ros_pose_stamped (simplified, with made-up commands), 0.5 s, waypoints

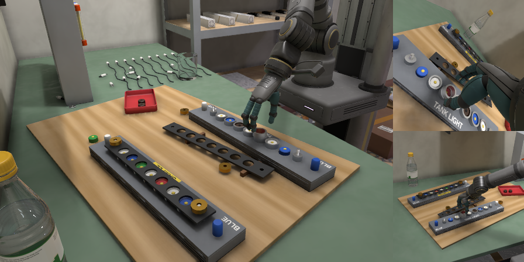R 495 269 85, 0 0 -100, 99 17 0, 50, tips 13 7 105, 18 71 106, 3 70 105. Base. Camera 909 783 411, -38 -80 -47, -90 44 -3
pose: {position: {x: 0.4951, y: 0.2694, z: 0.0846}, orientation: {x: 0.646, y: 0.763, z: 0.001, w: 0.001}}
gripper: {position: 0.0504}
thumb: {thumb_x: 0.0131, thumb_y: 0.0075, thumb_z: 0.1045}
index: {index_x: 0.0176, index_y: 0.0707, index_z: 0.1057}
middle: {middle_x: 0.0031, middle_y: 0.0704, middle_z: 0.1054}
base: {forward: 0.0000, left: 0.0000, turn_left: 0.000}

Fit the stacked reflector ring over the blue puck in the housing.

pose: {position: {x: 0.4958, y: 0.2678, z: 0.0755}, orientation: {x: 0.646, y: 0.763, z: 0.000, w: 0.001}}
gripper: {position: 0.0448}
thumb: {thumb_x: 0.0131, thumb_y: 0.0120, thumb_z: 0.1045}
index: {index_x: 0.0176, index_y: 0.0681, index_z: 0.1057}
middle: {middle_x: 0.0031, middle_y: 0.0664, middle_z: 0.1054}
base: {forward: 0.0001, left: 0.0001, turn_left: 0.000}
